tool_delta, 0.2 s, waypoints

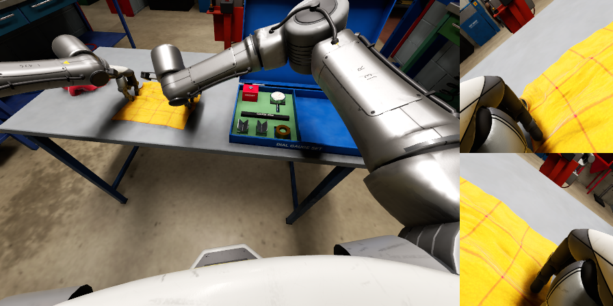R -154 435 561, 0 100 0, 20 0 98, 9, tips 16 32 133, 17 68 134, 6 47 77, -11 44 69. L -391 435 606, 0 100 -1, -20 -1 -98, 8, tips 16 -33 133, 17 -67 134, 7 -47 76, -11 -44 68. Base. Head -8 54. Camera 1271, 0 81 59, 100 0 0

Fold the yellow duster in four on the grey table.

R500501503500500500491t503532487i505470487m500500497r500500497 L499500505500500500492t503468486i505530486m500500497r500500497 B500500500 E499499
